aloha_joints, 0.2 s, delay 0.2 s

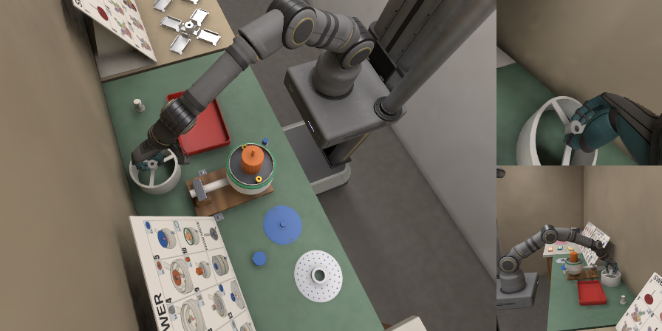R joints -2 50 15 67 -40 34 44, 670 93 74, 0 0 -100, 99 -14 0, 22, tips 13 21 105, 20 54 105, 5 56 105. Torso joints 499. Base. Camera 575 450 804, -19 -33 -92, -93 37 5
[-0.034, 0.865, 0.256, 1.173, -0.692, 0.587, 0.763, 0.27, 0.013, 0.021, 0.105, 0.020, 0.054, 0.105, 0.005, 0.056, 0.105, 0.499, 0.000, 0.000, 0.000]

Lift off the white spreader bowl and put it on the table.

[-0.027, 0.849, 0.267, 1.171, -0.683, 0.606, 0.748, 0.72, 0.013, 0.003, 0.105, 0.020, 0.075, 0.105, 0.005, 0.080, 0.105, 0.499, 0.000, 0.000, 0.000]
